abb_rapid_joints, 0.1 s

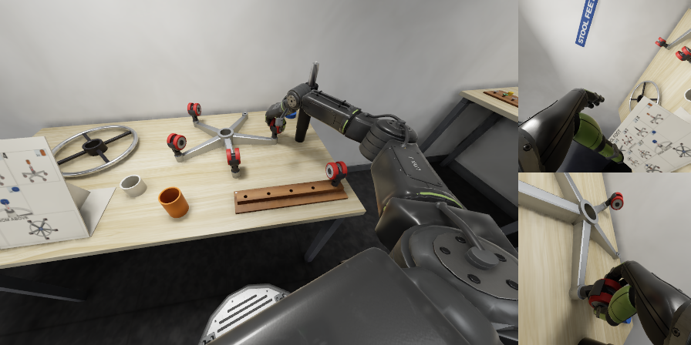R joints 77 48 -75 63 71 -49 -19, 669 -388 82, 18 -31 -93, 87 49 1, 40, tips 13 18 124, 19 73 125, 4 73 125, -13 73 122, -28 70 109. L joints 113 67 -63 109 70 -89 10, 474 358 444, 44 35 -82, -88 34 -33, 96, tips 15 12 123, 21 -106 124, 4 -106 125, -13 -107 122, -28 -104 102. Torso joints 255. Base. Head -25 48. Camera 91 -32 522, 61 -28 -74, -42 -91 0
T_ROB_R: MoveAbsJ [76.9,48.3,-74.8,63.3,71.4,-49.2,-19.2], vmax, fine, tool0;
T_ROB_R: g_MoveTo 40.0;
T_ROB_R: Set_thumb [12.7,18.0,123.9];
T_ROB_R: Set_index [19.2,72.9,125.3];
T_ROB_R: Set_middle [3.6,73.2,125.0];
T_ROB_R: Set_ring [-13.2,73.1,121.8];
T_ROB_R: Set_little [-28.0,70.0,109.3];
T_ROB_L: MoveAbsJ [113.4,66.9,-62.5,108.7,69.9,-88.8,9.8], vmax, fine, tool0;
T_ROB_L: g_MoveTo 96.0;
T_ROB_L: Set_thumb [15.1,12.0,123.1];
T_ROB_L: Set_index [21.1,-105.7,124.2];
T_ROB_L: Set_middle [4.0,-106.2,125.3];
T_ROB_L: Set_ring [-12.5,-106.9,121.5];
T_ROB_L: Set_little [-28.1,-104.4,102.2];
Set_torso [254.8];
Set_base [0.0,0.0,0.0];
Set_head [-25.0,48.0];

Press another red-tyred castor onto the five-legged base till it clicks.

T_ROB_R: MoveAbsJ [77.6,47.6,-74.6,62.4,71.9,-50.7,-19.9], vmax, fine, tool0;
T_ROB_R: g_MoveTo 25.1;
T_ROB_R: Set_thumb [19.8,63.5,106.1];
T_ROB_R: Set_index [19.8,48.9,118.3];
T_ROB_R: Set_middle [4.6,60.1,121.2];
T_ROB_R: Set_ring [-12.5,65.4,120.1];
T_ROB_R: Set_little [-27.9,69.8,109.3];
T_ROB_L: MoveAbsJ [113.4,66.9,-62.5,108.6,69.9,-88.8,9.7], vmax, fine, tool0;
Set_base [0.3,0.1,0.0];
Set_head [-24.9,47.9];
